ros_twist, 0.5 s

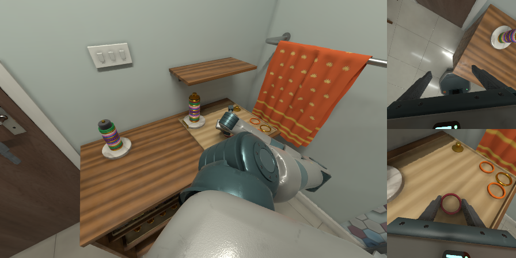R 140 -750 24, 1 -64 -77, -100 -2 0, 65. L 602 -27 305, 0 0 -100, 0 -100 0, 128. Base. Head -66 41. Camera 87 -80 604, 30 -69 -66, -92 -40 0

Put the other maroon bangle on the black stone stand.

right_twist: {linear: {x: 0.076, y: 0.023, z: 0.055}, angular: {x: 0.00, y: 0.00, z: 0.11}}
right_gripper: {position: 0.060}
left_twist: {linear: {x: 0.000, y: 0.000, z: 0.000}, angular: {x: 0.00, y: 0.00, z: 0.00}}
left_gripper: {position: 0.128}
cmd_vel: {linear: {x: 0.000, y: 0.000}, angular: {z: 0.000}}
head: {pan: 0.00, tilt: 0.00}
